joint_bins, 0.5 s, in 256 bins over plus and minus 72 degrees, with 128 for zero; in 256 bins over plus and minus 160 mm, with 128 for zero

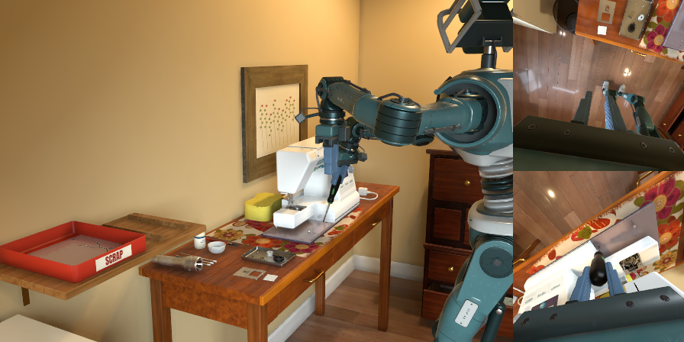R joints 57 32 -64 99 -132 92 74, 518 -144 946, 30 -3 -95, 29 95 6, 25. L joints 92 77 -80 123 97 -99 46, 359 328 1095, 1 0 -100, 1 -100 0, 24. Torso joints 469. Base. Camera -138 1598 1382, 48 -85 -21, -87 -49 -2

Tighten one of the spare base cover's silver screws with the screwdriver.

142 132 110 128 138 118 32 1 128 128 128 128 128 128 128 57 128 128 128 128
